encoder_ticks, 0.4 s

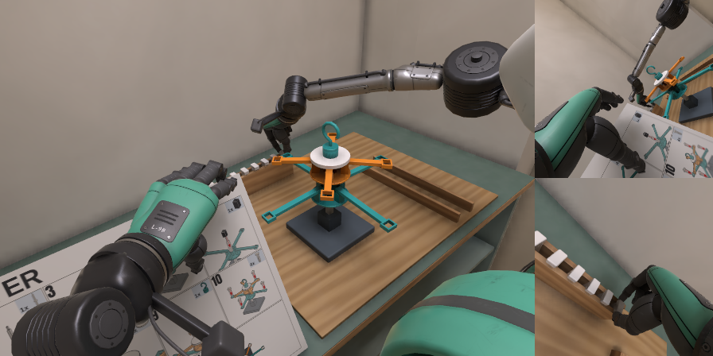R joints 108 7 -118 45 80 -56 43, 738 -98 87, 0 -21 -98, 100 1 0, 10, tips 15 26 124, 16 60 125, 6 44 72, -10 40 64, -21 39 58. L joints 1 45 42 135 105 -68 -38, 406 250 266, 54 -39 -74, -34 70 -62, 96, tips 15 12 123, 21 -106 124, 4 -106 125, -13 -107 122, -28 -104 102. Torso joints 210. Base. Camera 75 360 565, 70 -43 -57, -57 -82 -9
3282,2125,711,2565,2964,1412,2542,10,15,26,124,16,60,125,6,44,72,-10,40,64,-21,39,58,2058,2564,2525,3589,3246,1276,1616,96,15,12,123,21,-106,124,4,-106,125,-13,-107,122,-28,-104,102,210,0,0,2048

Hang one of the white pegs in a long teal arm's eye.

3316,2132,741,2566,2976,1371,2511,0,16,38,121,18,48,121,6,44,67,-10,40,60,-20,39,55,2058,2564,2525,3589,3245,1276,1616,96,15,12,123,21,-106,124,4,-106,125,-13,-107,122,-28,-104,102,210,0,0,2048
